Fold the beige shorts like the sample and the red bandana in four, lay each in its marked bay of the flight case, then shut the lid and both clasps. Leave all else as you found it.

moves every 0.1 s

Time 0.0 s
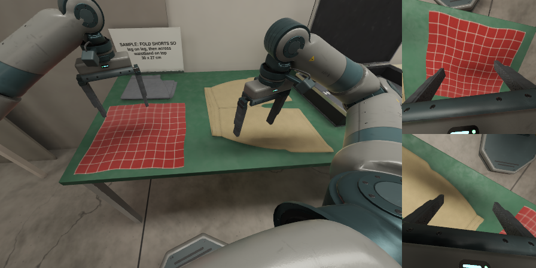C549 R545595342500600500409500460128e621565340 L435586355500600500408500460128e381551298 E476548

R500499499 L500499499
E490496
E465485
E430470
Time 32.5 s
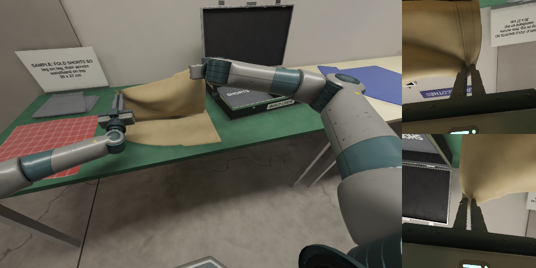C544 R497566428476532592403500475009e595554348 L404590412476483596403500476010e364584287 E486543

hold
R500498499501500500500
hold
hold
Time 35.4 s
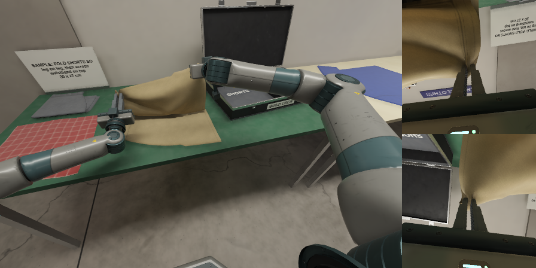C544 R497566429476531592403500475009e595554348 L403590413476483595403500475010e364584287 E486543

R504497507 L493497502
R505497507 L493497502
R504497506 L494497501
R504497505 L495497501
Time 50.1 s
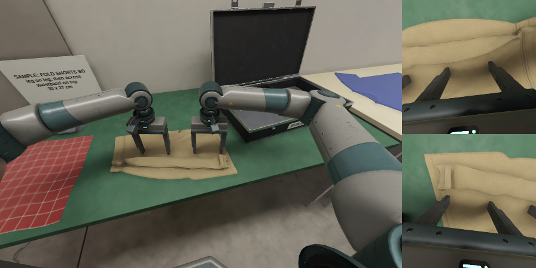C544 R507627357500600500400500502099e591566348 L451627356500600500400500501099e381560308 E486543

R500501483 L499501481
R500500481 L500500480
R500499481 L500499479
R499499480 L500499479
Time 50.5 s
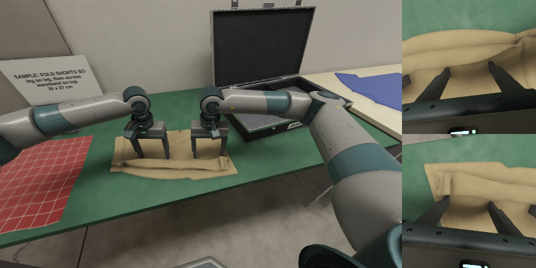C544 R507628352500600500400500502099e592567348 L451628351500600500400500501099e379561306 E486543

R499499480 L500499479
R499499481 L500499480
R500499483 L499499482e493498495
R500499487 L499499486500500500500
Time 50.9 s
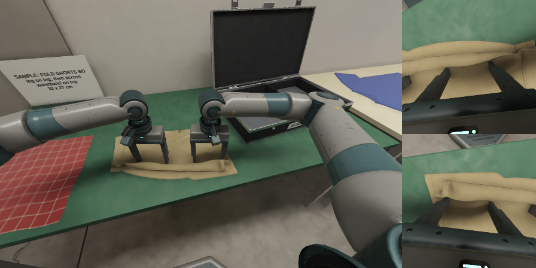C544 R507628346500600500400500502099e591568348 L451628345500600500400500501099e376561304 E486543

R500499491 L500499490
hold
R500499497 L500499496
L500499498
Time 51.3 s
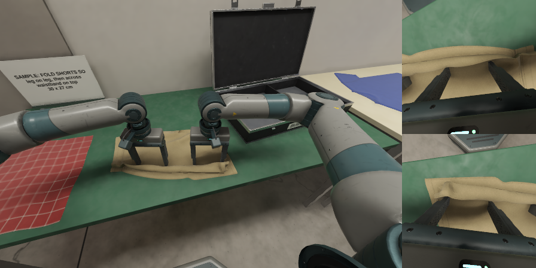C544 R507628343500600500400500502099e591568348 L451628342500600500400500502099e375561304 E486543

hold
hold
R500499498 L500499498
R500499496 L500499497
R500499493 L500499494
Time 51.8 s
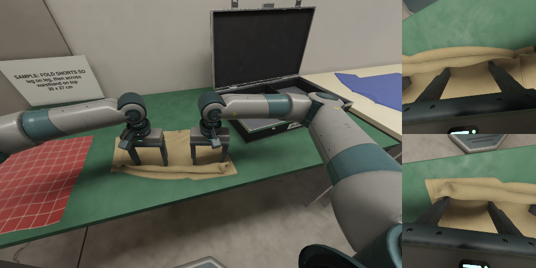C544 R507628343500600500400500502099e591568348 L451628341500600500400500502099e375560303 E486543

R500498490 L500498492
R500497486 L500497488
R500497483e497498501 L500497486
R499497480e496496502 L499497483
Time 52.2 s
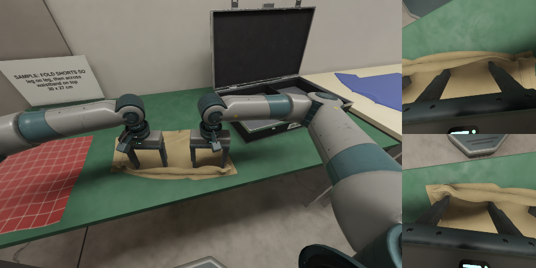C544 R507627339500600500400500502099e591568348 L451628338500600500400500502099e374560303 E486543

R499497478e495498502 L499497481
R499497477 L499497479
R500497476 L500497477
R500497476 L500497477
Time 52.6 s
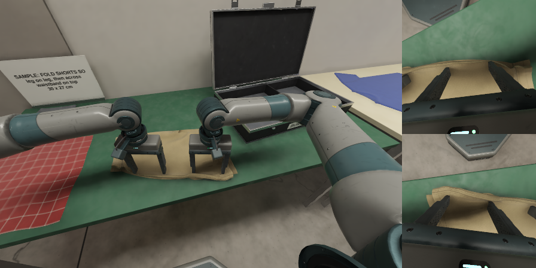C544 R507627332500600500400500502099e589567349 L451627332500600500400500502099e372560301 E486543

R500496476 L500496477
R500492478 L500493479
R500487480 L500487481
R500480485 L500480485
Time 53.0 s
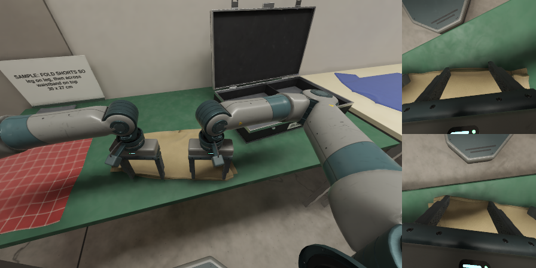C544 R506624325500600500400500502099e587567350 L451624326500600500400500502099e370559300 E486543

R500475491 L500474489
R500469500 L500469495
R500465507 L500465500
R500463513 L501464504
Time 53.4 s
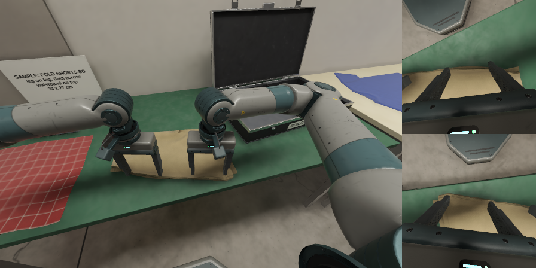C544 R506615325500600500400500502099e586561351 L451615324500600500400500502099e370554299 E486543

R501465516 L501465507
R501472515 L501472507
R501480512 L500480505
R500488507 L500488502
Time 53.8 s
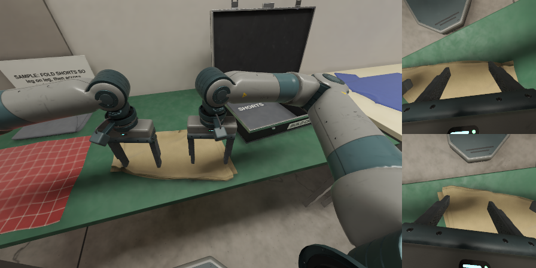C544 R507606330500600500400500502099e587555351 L451606326500600500400500502099e371548300 E486543

R500494503 L500494501
hold
hold
hold
B501501500
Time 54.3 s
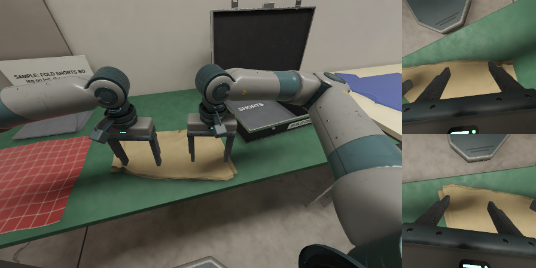C544 R507605331500600500400500502099e587554351 L451605327500600500400500502099e371547300 E486543

B507507500
B517518500
B527529500
B532535500
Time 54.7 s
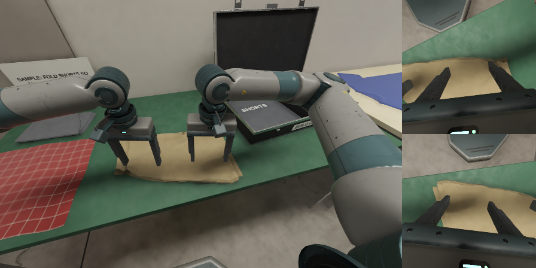C544 R506605331499600500400499502099e585554352 L450605327499600500400499502099e369548301 E486543

B532534500
B525527500
B514515500
hold
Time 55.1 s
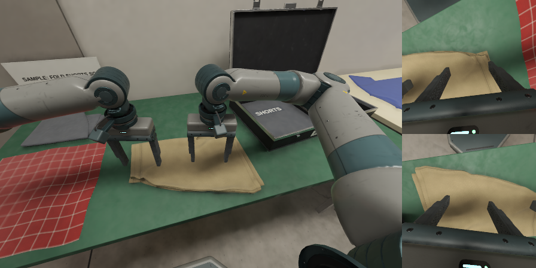C544 R507606330500600500400500502099e588554350 L452606326501600500400501502099e373547299 E486543

hold
hold
hold
hold
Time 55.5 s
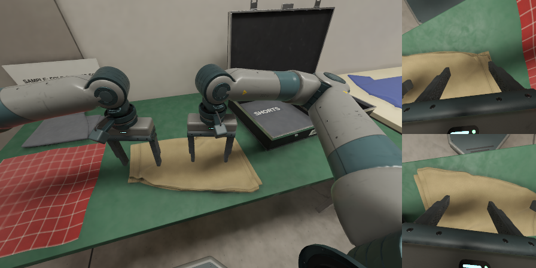C544 R506605331500600500400500502099e586554351 L451605327500600500400500502099e370547301 E486543

hold
hold
hold
hold
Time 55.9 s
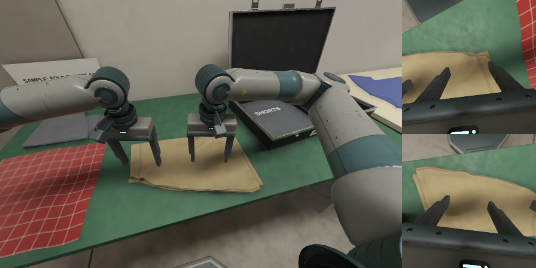C544 R507605331500600500400500502099e587554351 L451605327500600500400500502099e371547300 E486543

hold
R496499500e497498502 L496498498
R491499501500499500495e493493502 L491496497500499500495
R481499504500498499500 L480492495
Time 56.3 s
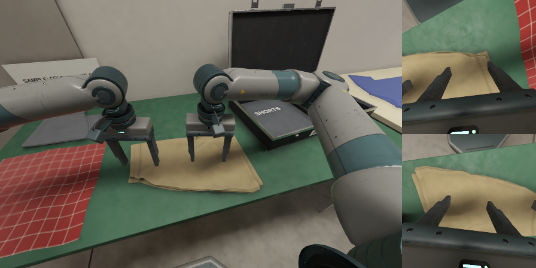C544 R505605331500600500400500501094e586553351 L449605326500600500400500501094e370547299 E486543

R471499506500497499494 L470488493500498500493
R459499509501496498500 L458484490500497500500
R450499511501495498493e448490509 L450482488500496500493
R445499512501495498500e445488508 L444481486500495500500
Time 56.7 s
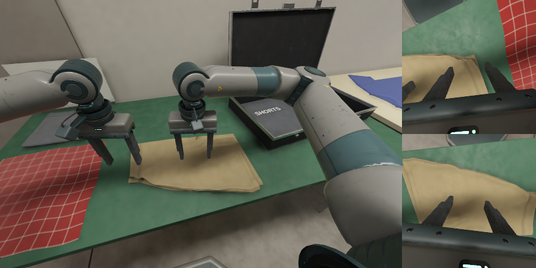C544 R495605334502600500400502498081e574551353 L439601324500600500400500498080e362546291 E486543

R443499512501494498493 L442481485500495500493
R443499512501494499500 L442481486500495500500
R444500511501494499494 L444483486500495500495
R445500510501494499500 L445485486500494501500
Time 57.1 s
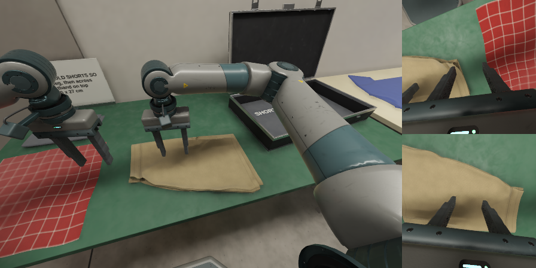C544 R475605338505600500401505490068e556548355 L418595320501600500400501492068e350544275 E486543

R446501509501495498496 L446486486500494501496
R447504508501495498500 L447487485500494501500
R448508508501495498496 L448489485499494501497
R450512507501495498500 L449490485499494501500
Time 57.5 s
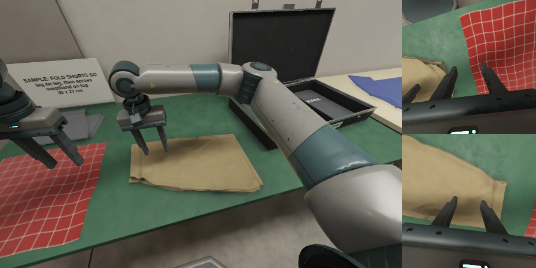C544 R458607341508600501401508485060e538548354 L401591316500600500401500486061e343545261 E486543

R451516507501495498496 L451490486500494500496
R453520506501495498500 L452491487500494500500e487499460
R455523505501495498497 L454492487500494500500
R460522504501495498500 L459494489500495501500
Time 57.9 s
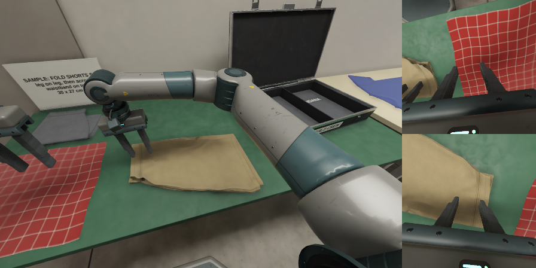C544 R443613343511599501403511480053e522550349 L386589312501600500402501479057e338545247 E486543

R466519503501496498500 L466495490500496501500
R475515502501497499500 L476497493500497501500
R484510501501498500500 L484497495500498501497
R492505500
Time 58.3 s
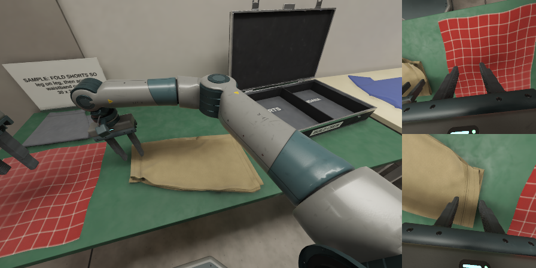C544 R434618344513599502404513476053e512553345 L378588310500600500403500476054e336545241 E486543

R497502500
hold
hold
hold
L501499499
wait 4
R503499499 L502499499
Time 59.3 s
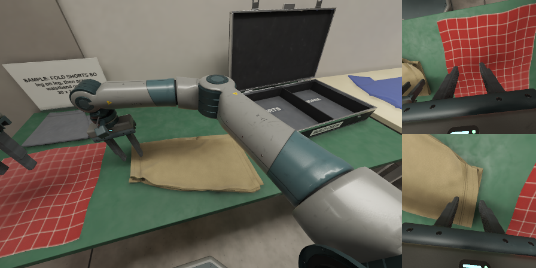C544 R434619344512599503404513476053e511553345 L377588310500600500403500476054e336545240 E486543

hold
hold
hold
hold
R501501499
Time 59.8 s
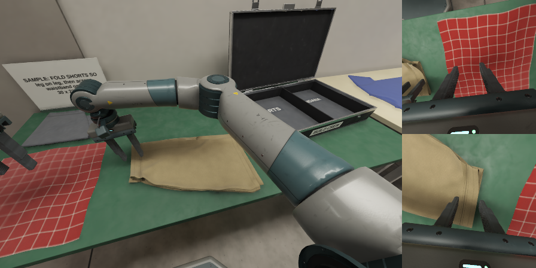C544 R434619344512599503404513476053e511553345 L377588310500600500403500476054e336545240 E486543

R502503499
R502507497
R503510496
R503512495
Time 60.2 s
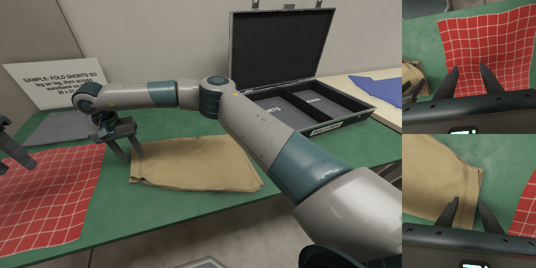C544 R434620344512599503404513476053e511555345 L377588310500600500403500476054e336545240 E486543

R503513495500500500503
R502513494
R502514494500500501500
R503514494
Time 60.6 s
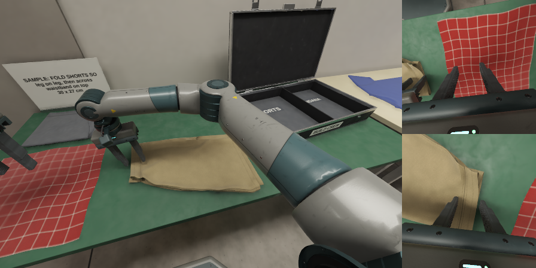C544 R435625343512599503404513476056e512557345 L377588310500600500403500476054e336545240 E486543

R503513495
R503510496
R502508497
hold
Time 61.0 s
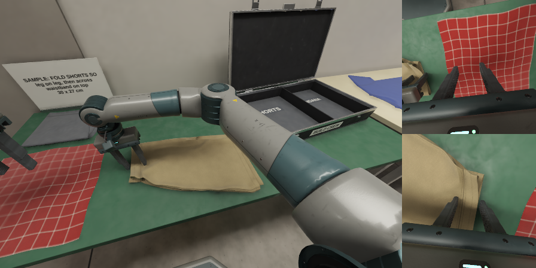C544 R435629341512599503404512476056e513560346 L377588310500600500403500476054e336545240 E486543

R501502498
L502499500
hold
hold
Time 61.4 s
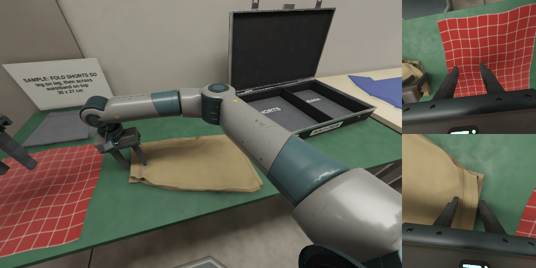C544 R435629341511599503404511476056e513560346 L377588310500600500403500476054e336545240 E486543

R503502498500500499496
R504502499500500498491
R505502499
R506501500500500498493
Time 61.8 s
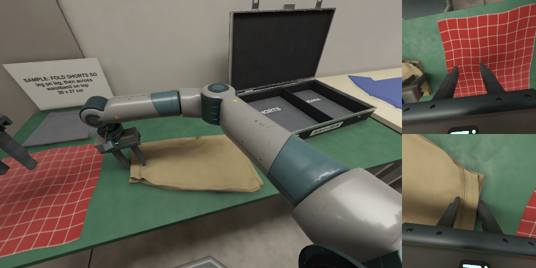C544 R436629341512599503404512476040e513560346 L377588310500600500403500476054e336545240 E486543

R507502500500499497500
R507501501501499497495
R507501501501500496500
R506501501501500496494
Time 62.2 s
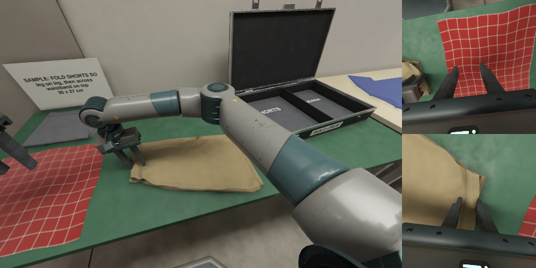C544 R437629341515599504404515476031e512559346 L378588310500600500403500476054e336545240 E486543

R507501501501500496500
R507501501501500496495
R508501501501500495500
R507501501501500495494
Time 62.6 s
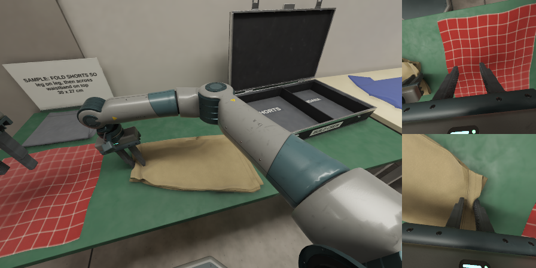C544 R438629342519598505405519476021e511559345 L378588310500600500403500476054e336545240 E486543

R507501501502500494500
R506501501502500493495
R506501501502500494500e487495494
R506501500501500495491e489493495
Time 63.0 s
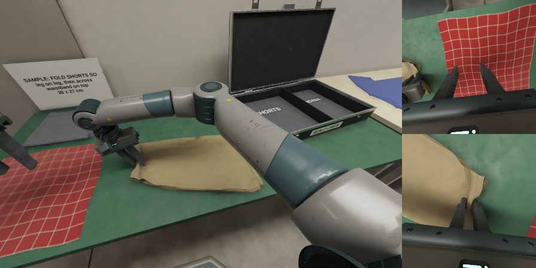C544 R439629342525597506406525476012e508558344 L378588310500600500403500476054e336545240 E486543

R506501500501500497491
R504503500500500498494
R503503500500500499494
R502504500500500500495
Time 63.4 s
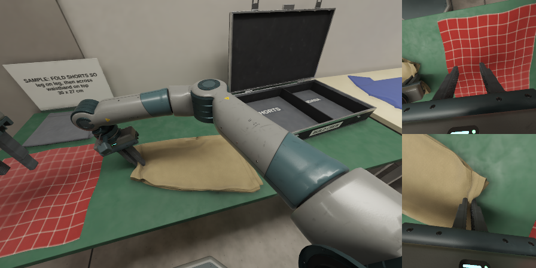C544 R440629342527596507407528477010e507556343 L377588310500600500403500476054e336545241 E486543

R502504500500500500495
R502504500500500500495
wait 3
R502502499
R503499500500500501500
R504493500499500502500
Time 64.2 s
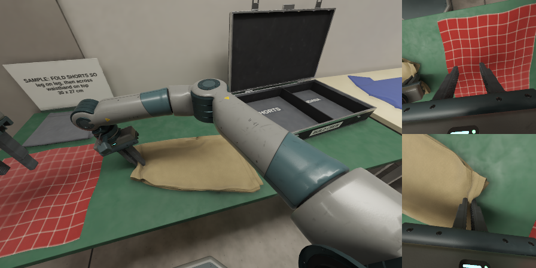C544 R440628342527596507407528477009e507555343 L377588310500600500403500476054e336545240 E486543

R505487500499500504500
R507481501499500504500
R509476501499500505500
R511474501499500505500
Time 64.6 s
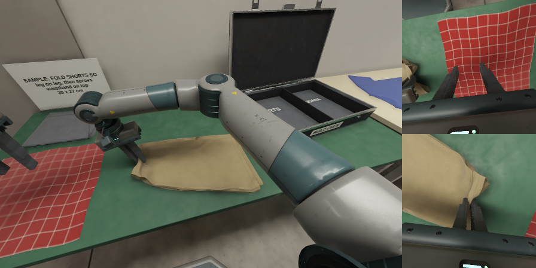C544 R442623343522597506406523476009e511553345 L378588310500600500403500476054e336545240 E486543

R513473502498500505500
R515473503498500505500 L501499499
R518473504498500505500
R520474504499500505500
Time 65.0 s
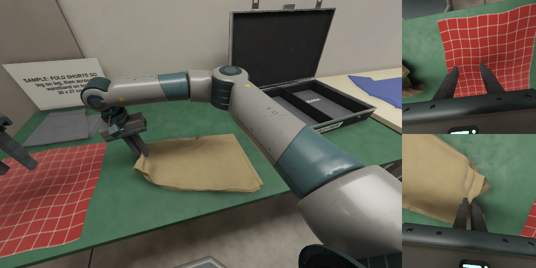C544 R446615344516599504404517476009e519549348 L377588310500600500403500476054e336545240 E486543

R521475504499500505500
R519479504
R514485502499500503500
R509491501
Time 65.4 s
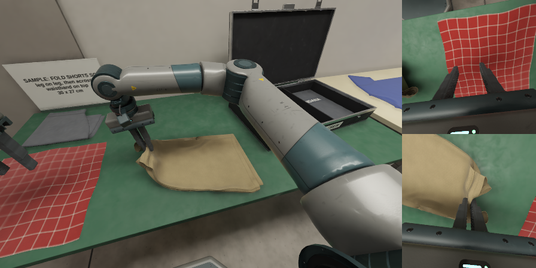C544 R451609345512599504404513476009e528546351 L377588310500600500403500476054e336545240 E486543

hold
hold
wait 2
R502497500
R504496500
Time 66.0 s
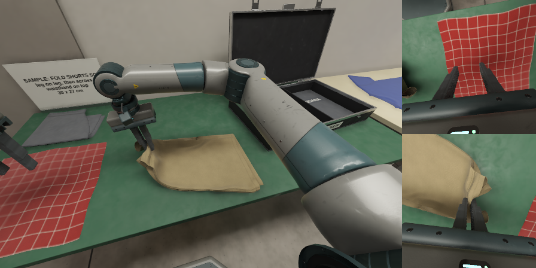C544 R452608345512599503404512476009e529545351 L377588310500600500403500476054e336545240 E486543

R507492501500500501500
R510489501499500502500
R513485502499500503500
R517482503499500504500
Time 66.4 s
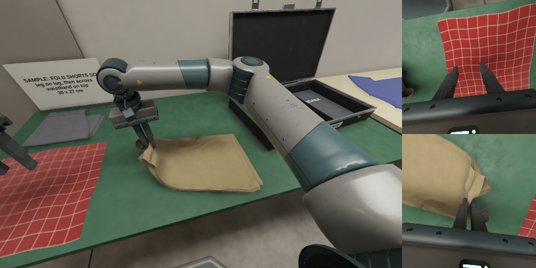C544 R454606346511599503404511476009e533544352 L377588310500600500403500476054e336545240 E486543

R521478504499500505500
R525474506498500506500
R529471506498500506500
R533469507498500507500
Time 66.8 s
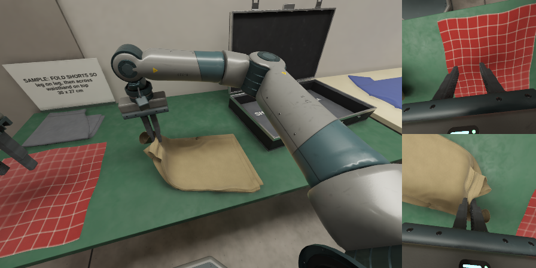C544 R460599347505600501403505475009e543541354 L377588310500600500403500476054e336545240 E486543

R535469508498500507500
R537469508498500508500
R539470509497500509500
R540469509497500510500
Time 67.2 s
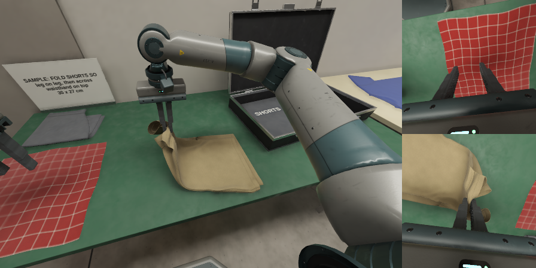C544 R472589350495600499403495475009e559539354 L377588310500600500403500476054e336545240 E486543

R542470509497500511500
R542472509497500511500
R542476509497500512500
R542481509497500512500
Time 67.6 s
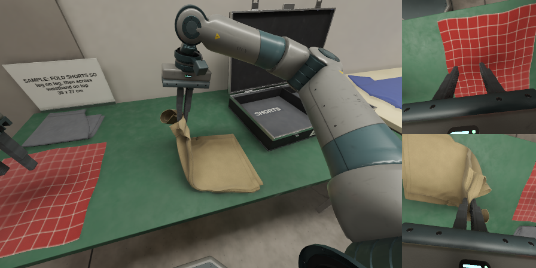C544 R483581353484599496404484476009e577540352 L377588310500600500403500476054e336545240 E486543

R541489509496500512500
R541497509496500513500
R540508509496500514500e560527480
R540515509496500515500e561530476
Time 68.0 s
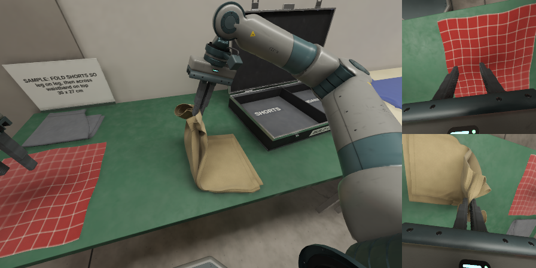C544 R497578357469595492408468477008e596546348 L377588310500600500403500476054e336545240 E486543

R540523509496501515500
R539527509496501515500
R538530509496500515500
R538531508496500515500
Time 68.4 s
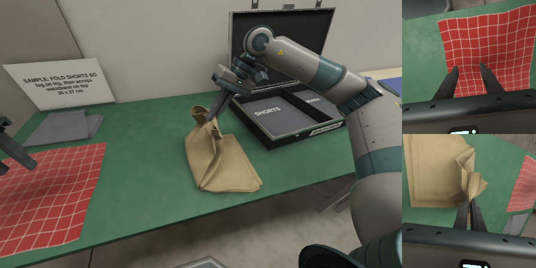C544 R508585359456589489413455479008e614557338 L377588310500600500403500476054e335545240 E486543

R537531508497500515500
R537530508497501514500
R536529508497501513500
R535529508497500512500
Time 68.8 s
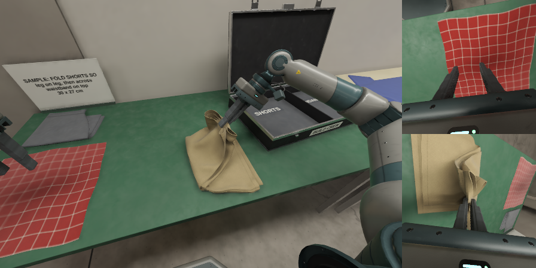C544 R521596362441579485423439481008e628566327 L377588310500600500403500476054e335545240 E486543

R534530508498500511500
R533530507498500511500
R531529507498500511500
R528528506498501510500
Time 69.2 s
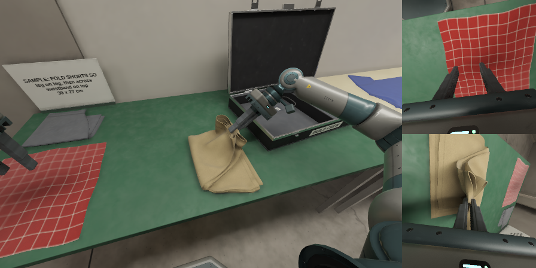C544 R531606365432571483431430483008e637571317 L377588310500600500403500476054e335545240 E486543

R525525505498500509500
R521522504498500507500
R517518504498500506500
R513514503499500505500
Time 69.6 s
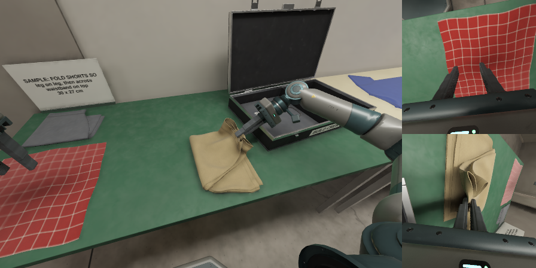C544 R538613367426565481437424484008e640574312 L377588310500600500403500476054e335545240 E486543

R509510502e503501496
R507506501
R504503500500500501500
hold
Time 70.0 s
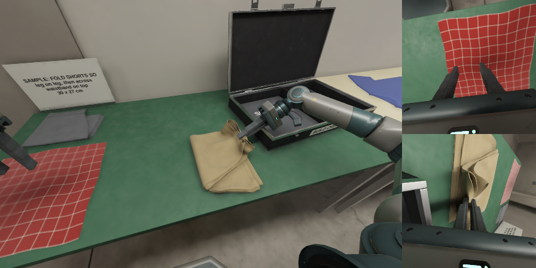C544 R541616368424562481440422485007e641574311 L377588310500600500403500476054e335545240 E486543

hold
hold
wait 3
R499499498
hold
